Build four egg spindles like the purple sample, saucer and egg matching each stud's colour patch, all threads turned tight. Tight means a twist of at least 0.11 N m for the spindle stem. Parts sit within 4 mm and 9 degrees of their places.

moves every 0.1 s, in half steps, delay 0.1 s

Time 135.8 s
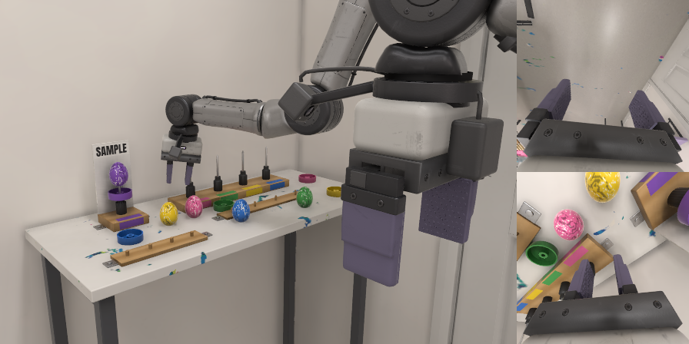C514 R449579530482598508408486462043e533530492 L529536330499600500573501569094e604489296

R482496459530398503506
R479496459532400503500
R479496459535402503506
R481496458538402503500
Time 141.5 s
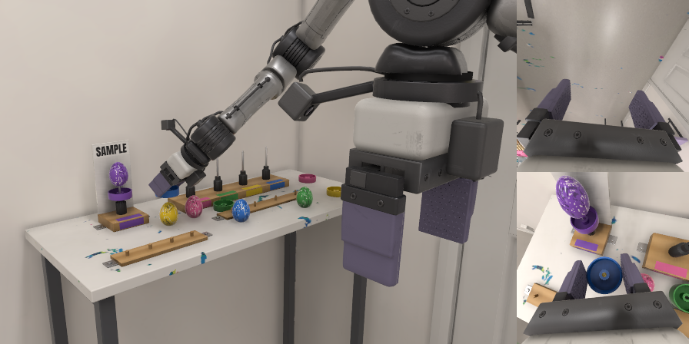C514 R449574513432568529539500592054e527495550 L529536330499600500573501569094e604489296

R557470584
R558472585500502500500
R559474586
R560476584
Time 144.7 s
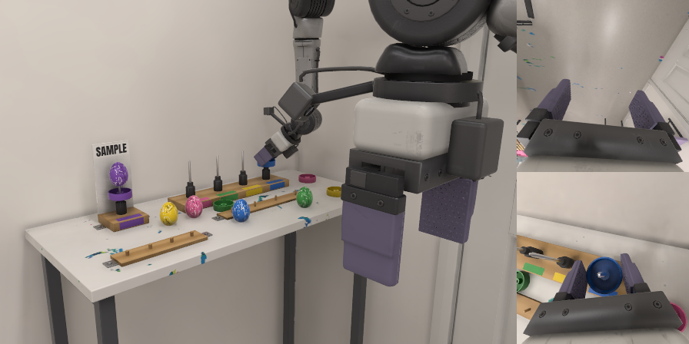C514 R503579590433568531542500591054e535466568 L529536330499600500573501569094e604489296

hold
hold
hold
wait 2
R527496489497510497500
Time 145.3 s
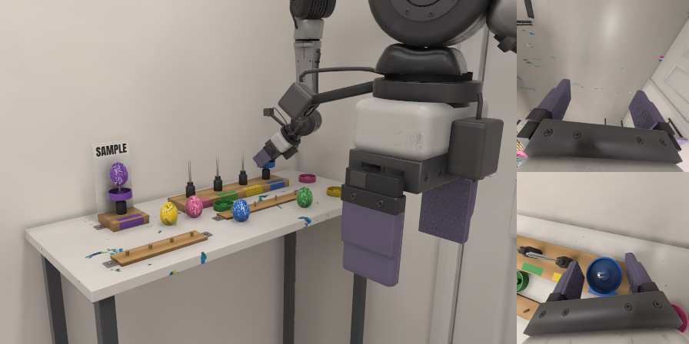C514 R503579590433568531542500591067e535466568 L529536330499600500573501569094e604489296

R556492479495522494500
R576490471493530493500
R585492469493536493500
R591494466495540494500
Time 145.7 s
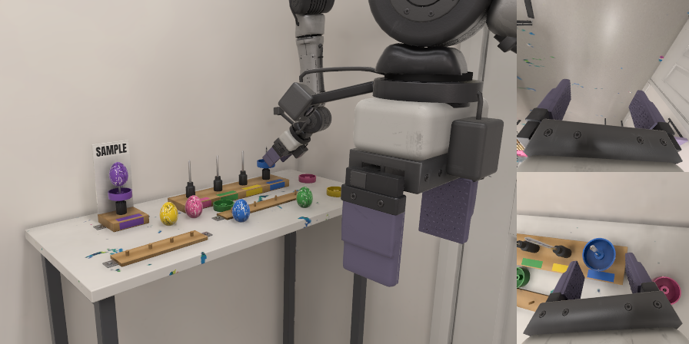C514 R516577585442572539557501582067e535462569 L529536330499600500573501569094e604489296

R592496465496540496503
R592496465499540496500
R590498465499540496500
R590502465501540499500
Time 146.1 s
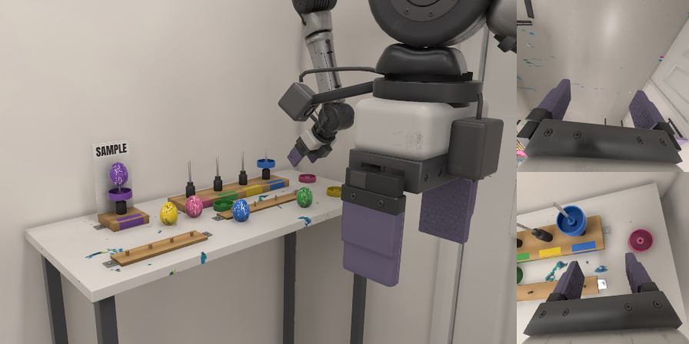C514 R536576578459574553579501561067e538463570 L529536330499600500573501569094e604489296

R587508467503540500500
R572514472503532500500
R549518483504524502500
R525512491
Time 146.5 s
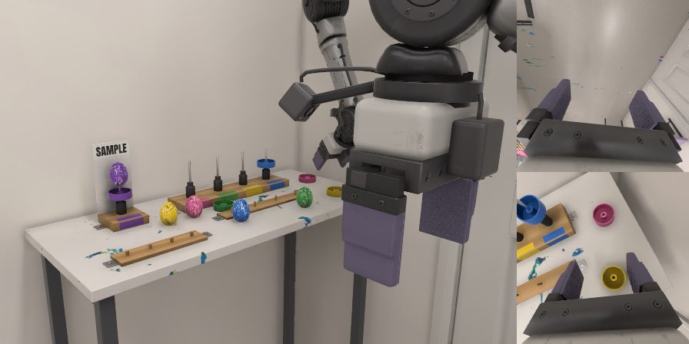C514 R553578571474573563592500538070e547470569 L529536330499600500573501569094e604489296

R507506496500504500500
hold
hold
R499526501
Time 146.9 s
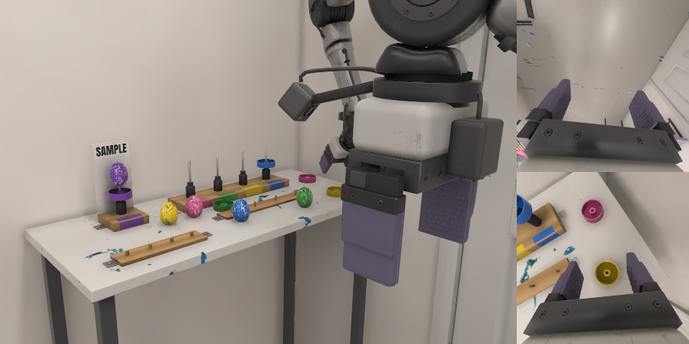C514 R555579571477573564594500534070e548471569 L529536330499600500573501569094e604489296

R499552501
R500560497
R499552499500500500493
R499540501
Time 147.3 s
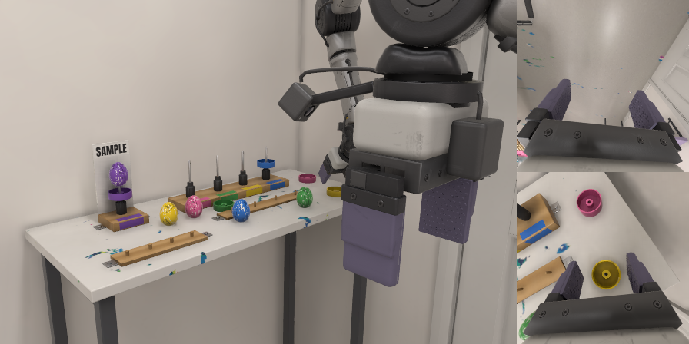C514 R555588571477573564594500534070e552478567 L529536330499600500573501569094e604489296

R500528500
R501516499
hold
hold
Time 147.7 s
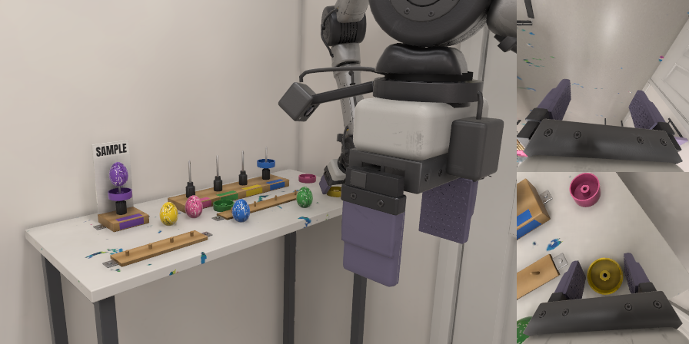C514 R555594571477573564594500534063e555483565 L529536330499600500573501569094e604489296

R500498500500500500486
hold
R500500500
hold
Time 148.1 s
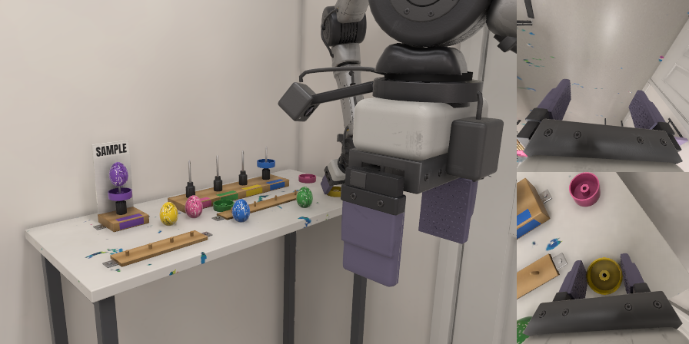C514 R555594571477573564594500535053e555483565 L529536330499600500573501569094e604489296

hold
hold
R496474501
R489448502
R463434507
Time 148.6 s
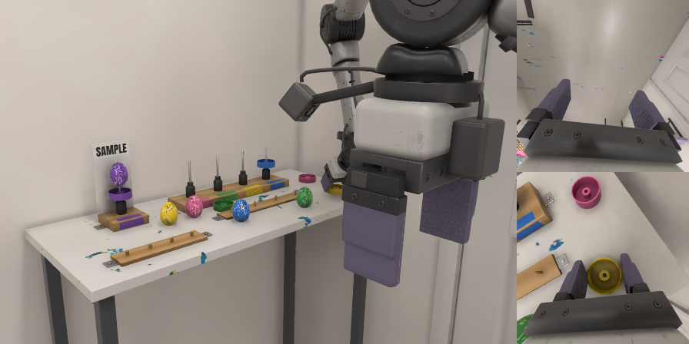C514 R554589571477573564594500534053e552479567 L529536329499600500573501569094e604489296

R436436507
R418440507
R412448510
R409454510
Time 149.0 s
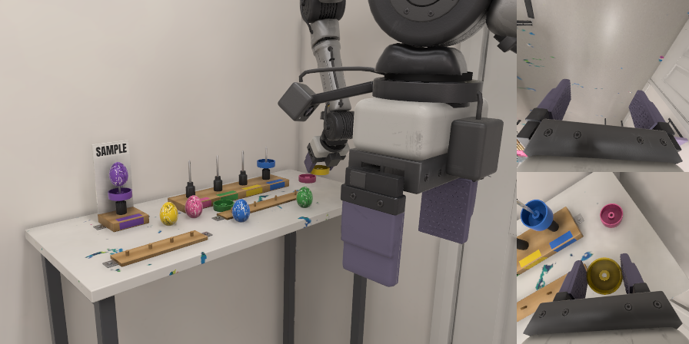C514 R538576572477573564594500534053e538466569 L529536330499600500573501569094e604489296

R408458508
R405460508
R403462509
R403464509
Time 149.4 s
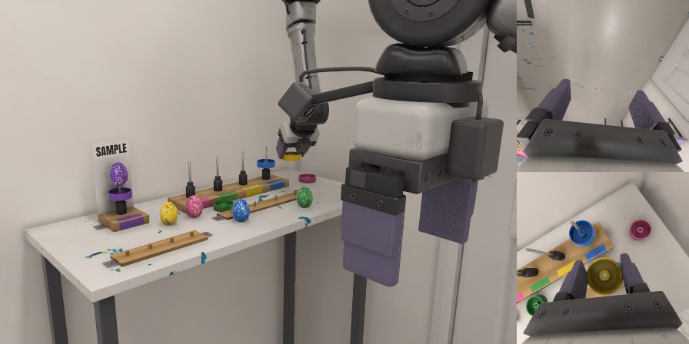C514 R517567574477573564594500534053e525455567 L529536330499600500573501569094e604489296

R403468509
R403472509
R403476509
R419488509
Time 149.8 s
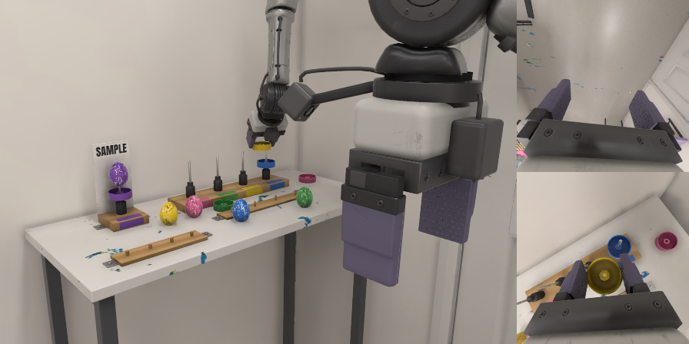C514 R496561576477573564594500534053e518448565 L529536330499600500573501569094e604489296

R442500507
R472504501
R489502499
hold
